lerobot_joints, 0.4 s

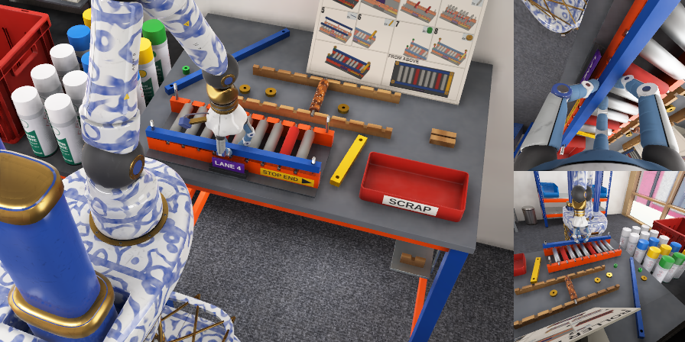R joints 5 12 -19 143 18 21 -43, 335 -103 72, 9 1 -100, 99 5 9, 26, tips 0 -8 145, 20 19 148, -20 19 147. Torso joints 538. Base. Camera -529 -518 1077, 61 25 -75, 36 -93 -1
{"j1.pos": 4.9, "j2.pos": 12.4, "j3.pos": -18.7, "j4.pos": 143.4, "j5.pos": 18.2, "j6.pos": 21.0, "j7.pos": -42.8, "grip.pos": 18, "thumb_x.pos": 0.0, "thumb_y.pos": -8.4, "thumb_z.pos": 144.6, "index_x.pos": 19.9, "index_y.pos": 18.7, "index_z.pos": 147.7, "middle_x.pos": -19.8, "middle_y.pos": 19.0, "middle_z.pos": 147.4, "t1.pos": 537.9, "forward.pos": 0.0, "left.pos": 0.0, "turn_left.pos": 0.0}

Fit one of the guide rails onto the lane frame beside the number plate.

{"j1.pos": 4.2, "j2.pos": 11.9, "j3.pos": -19.4, "j4.pos": 142.8, "j5.pos": 17.1, "j6.pos": 22.4, "j7.pos": -41.6, "grip.pos": 7, "thumb_x.pos": 0.0, "thumb_y.pos": 23.7, "thumb_z.pos": 118.8, "index_x.pos": 6.9, "index_y.pos": -13.7, "index_z.pos": 133.5, "middle_x.pos": -5.7, "middle_y.pos": -13.5, "middle_z.pos": 133.2, "t1.pos": 537.9, "forward.pos": 0.2, "left.pos": 0.0, "turn_left.pos": 0.0}
